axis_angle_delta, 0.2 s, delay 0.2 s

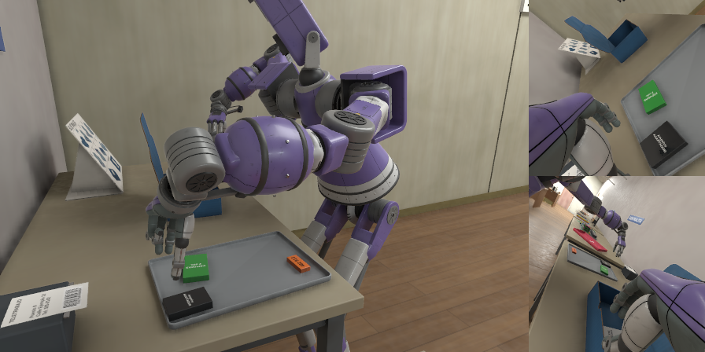R 197 -382 972, 22 26 -94, 60 72 35, 34, tips 15 22 124, 23 71 125, 6 71 125, -10 40 66. L 644 227 926, 20 -5 -98, 16 99 -2, 73, tips 15 -3 124, 24 -91 126, 6 -91 125, -10 -40 66. Base. Camera 832 754 1230, -57 -77 -29, -80 60 -1

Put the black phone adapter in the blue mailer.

right position: 0.0 0.0 0.0; rotation: 0.68 -0.73 -0.05 0.1; gripper: 3.4; thumb: 0.0 0.0 0.0; index: 0.0 0.0 0.0; middle: 0.0 -0.1 0.0; ring: 0.0 0.0 0.0
left position: -1.9 -1.2 -4.2; rotation: 0.83 -0.04 0.55 0.1; gripper: 6.3; thumb: 0.0 -0.5 0.0; index: 0.0 0.4 0.0; middle: 0.0 0.5 0.0; ring: 0.0 0.0 0.0
base: 0.0 0.0 0.0
